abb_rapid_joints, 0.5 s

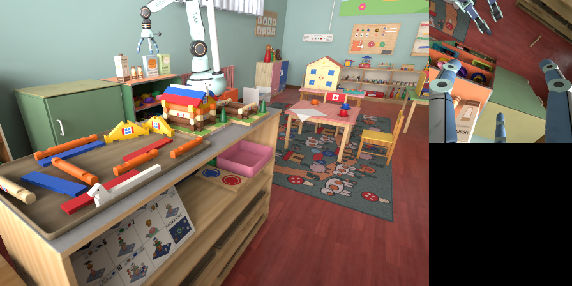R joints 6 -5 117 1 61 -36, 348 -37 1110, 0 0 -100, 87 49 0, 142, tips 0 -82 147, 71 41 147, -71 41 146. Torso joints 281. Base. Camera 686 1894 1197, -38 -84 -40, -91 41 1
MoveAbsJ [6.4,-4.8,116.9,1.2,60.6,-36.5], vmax, fine, tool0;
g_MoveTo 142.1;
Set_thumb [0.0,-82.4,146.5];
Set_index [71.2,40.8,146.8];
Set_middle [-71.3,40.7,146.3];
Set_torso [281.1];
Set_base [0.0,0.0,0.0];

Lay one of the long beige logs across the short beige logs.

MoveAbsJ [6.5,-5.0,117.2,1.3,60.6,-36.7], vmax, fine, tool0;
Set_thumb [0.0,-82.1,146.7];
Set_index [71.2,40.5,146.3];
Set_middle [-71.2,40.6,146.3];
Set_base [100.4,22.5,16.1];
